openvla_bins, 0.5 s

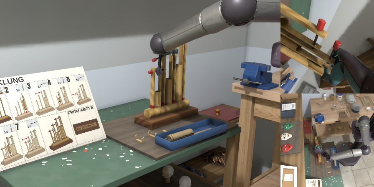R 135 -181 1529, 70 0 72, -71 -14 69, 7, tips 18 31 107, 18 61 108, 7 44 66, -9 41 59, -22 40 54. Camera 537, 1 -97 -26

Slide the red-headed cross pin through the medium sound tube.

128 128 128 128 128 128 41 127 125 128 127 132 128 128 128 133 128 127 131 129 127 130
